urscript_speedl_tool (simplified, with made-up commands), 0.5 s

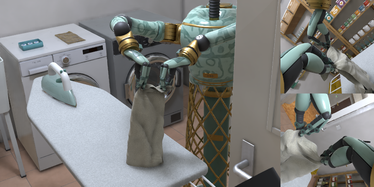R -27 501 1127, -10 92 -38, 64 -23 -73, 0, tips 12 35 104, 19 44 106, 4 34 103. L 44 527 1164, -37 87 -32, 66 49 57, 0, tips 12 -30 106, 18 -39 104, 3 -39 106. Camera 1642, -2 42 91, 100 6 0

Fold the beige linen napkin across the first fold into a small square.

right: speedl(in_tool([0.039, -0.127, 0.037, 0.19, 0.27, 0.00]), a=5)
right: rq_move(255)
right: set_thumb([0.000, 0.000, 0.000])
right: set_index([0.000, 0.000, 0.000])
right: set_middle([0.000, 0.000, 0.000])
left: speedl(in_tool([0.116, 0.059, 0.051, 0.01, 0.00, 0.01]), a=5)
left: rq_move(255)
left: set_thumb([0.000, 0.000, 0.000])
left: set_index([0.000, 0.000, 0.000])
left: set_middle([0.000, 0.000, 0.000])
